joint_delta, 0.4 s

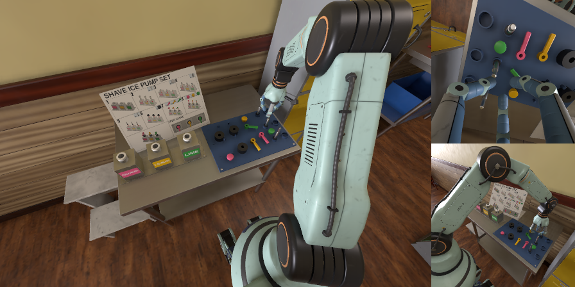R joints 28 33 90 5 50 -112, 471 -256 130, 0 1 -100, 16 99 1, 27, tips 0 -22 147, 18 10 146, -19 11 147. Torso joints 274. Base. Head -21 57. Camera 38 184 703, 51 -20 -84, -36 -93 0

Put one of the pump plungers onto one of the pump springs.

R516528486499482480501t500500499i500500500m500500500
